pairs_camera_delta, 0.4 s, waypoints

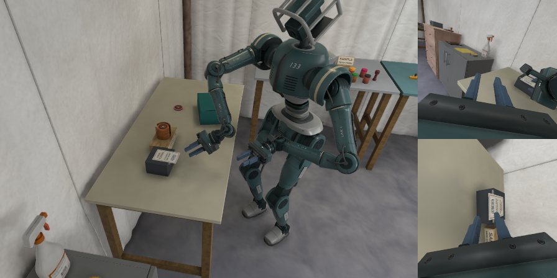R -92 61 1390, -86 48 16, -46 -63 -62, 30. L 143 93 1270, -84 36 -40, -54 -56 63, 30. Base. Camera 1011, 3 -78 -62

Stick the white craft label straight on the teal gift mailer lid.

R: position x=-15 y=+28 z=+4 rotation rx=-6.1 ry=-6.7 rz=+16.5 | L: position x=+0 y=+0 z=+0 | base forward=+0 left=+0 turn_left=+0.0
